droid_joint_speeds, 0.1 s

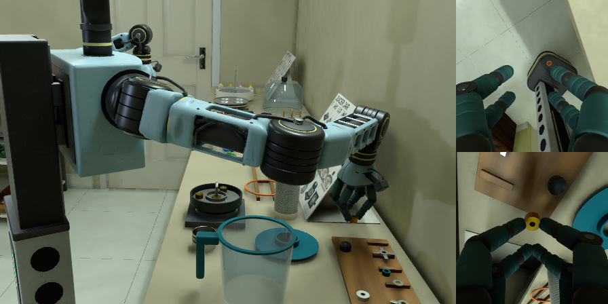R joints 74 57 -76 83 -92 84 33, 532 -316 79, 2 14 -99, -99 15 0, 13, tips 19 -14 130, 19 15 130, -19 6 130, -19 -5 130. L joints 123 106 -99 134 -80 112 -32, 289 391 215, 0 0 -100, 47 -88 0, 42, tips 18 29 131, 19 -29 131, -19 -29 131, -19 29 131. Torso joints 678. Base. Camera -199 -992 521, 48 82 -31, 87 -50 2

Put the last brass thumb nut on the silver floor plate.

[0.10, 0.01, 0.05, 0.20, 0.09, 0.24, -0.74, 1.00, 0.000, 0.000, 0.000, 0.000, 0.000, 0.000, 0.000, 0.000, 0.000, 0.000, 0.000, 0.000, 0.00, -0.01, 0.00, 0.00, 0.00, 0.00, 0.00, 0.62, 0.000, 0.000, 0.000, 0.000, 0.000, 0.000, 0.000, 0.000, 0.000, 0.000, 0.000, 0.000, 0.000, 0.000, 0.000, 0.00]
